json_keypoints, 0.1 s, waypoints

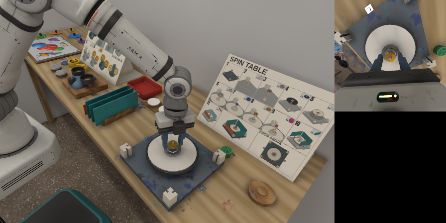R 355 -472 942, -1 1 -100, 81 -58 -1, 43. Base. Camera -61 -725 1443, 66 44 -61, 58 -81 4
{"arm": {"points": [355.4, -472.5, 1062.1, 329.0, -453.3, 942.3, 380.3, -490.3, 941.8]}, "base": [0.0, 0.0, 0.000]}

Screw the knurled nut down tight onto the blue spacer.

{"arm": {"points": [355.8, -472.6, 1062.4, 344.9, -465.4, 942.5, 365.2, -478.1, 942.3]}, "base": [-0.9, 0.0, 0.000]}
